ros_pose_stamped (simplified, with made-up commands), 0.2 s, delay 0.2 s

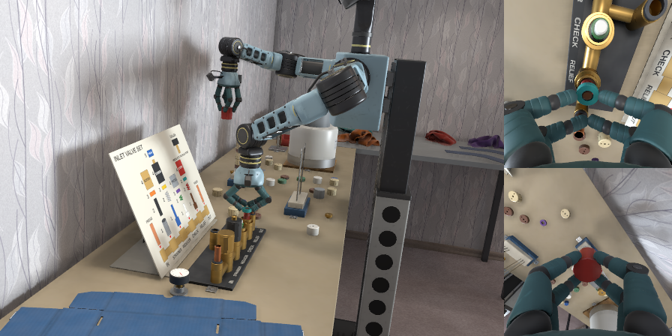R 508 -71 1100, 1 0 -100, 77 -64 0, 15, tips 19 -16 130, 19 15 130, -19 15 129, -19 -16 130. L 306 383 878, 0 1 -100, 98 18 0, 23, tips 19 19 109, 19 -20 109, -19 -7 109, -19 7 109. Base. Camera 28 1658 1348, 20 -95 -25, -97 -23 7
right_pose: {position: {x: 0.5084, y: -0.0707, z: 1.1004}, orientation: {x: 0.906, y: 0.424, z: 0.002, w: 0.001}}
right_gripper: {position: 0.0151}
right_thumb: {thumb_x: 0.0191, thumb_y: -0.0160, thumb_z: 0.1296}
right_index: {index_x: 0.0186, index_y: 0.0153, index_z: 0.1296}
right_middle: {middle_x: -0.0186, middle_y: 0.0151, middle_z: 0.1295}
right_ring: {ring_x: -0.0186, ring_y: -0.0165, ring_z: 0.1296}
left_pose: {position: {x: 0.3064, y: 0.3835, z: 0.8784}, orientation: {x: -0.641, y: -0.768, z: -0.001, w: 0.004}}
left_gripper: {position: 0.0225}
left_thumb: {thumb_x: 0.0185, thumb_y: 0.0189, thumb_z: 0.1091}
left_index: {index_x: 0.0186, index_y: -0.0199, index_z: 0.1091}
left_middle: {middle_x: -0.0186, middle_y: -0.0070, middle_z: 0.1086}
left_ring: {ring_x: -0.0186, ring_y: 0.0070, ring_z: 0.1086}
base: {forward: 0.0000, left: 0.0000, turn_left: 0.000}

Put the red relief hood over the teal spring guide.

right_pose: {position: {x: 0.5084, y: -0.0707, z: 1.1005}, orientation: {x: 0.906, y: 0.423, z: 0.002, w: 0.001}}
right_gripper: {position: 0.0000}
right_thumb: {thumb_x: 0.0181, thumb_y: 0.0019, thumb_z: 0.1216}
right_index: {index_x: 0.0206, index_y: -0.0167, index_z: 0.1096}
right_middle: {middle_x: -0.0166, middle_y: -0.0159, middle_z: 0.1105}
right_ring: {ring_x: -0.0166, ring_y: 0.0165, ring_z: 0.1086}
left_pose: {position: {x: 0.3062, y: 0.3818, z: 0.8843}, orientation: {x: -0.641, y: -0.768, z: -0.001, w: 0.004}}
left_gripper: {position: 0.0388}
left_thumb: {thumb_x: 0.0185, thumb_y: 0.0263, thumb_z: 0.1104}
left_index: {index_x: 0.0186, index_y: -0.0266, index_z: 0.1113}
left_middle: {middle_x: -0.0186, middle_y: -0.0260, middle_z: 0.1104}
left_ring: {ring_x: -0.0186, ring_y: 0.0261, ring_z: 0.1104}
base: {forward: -0.0001, left: 0.0000, turn_left: 0.000}
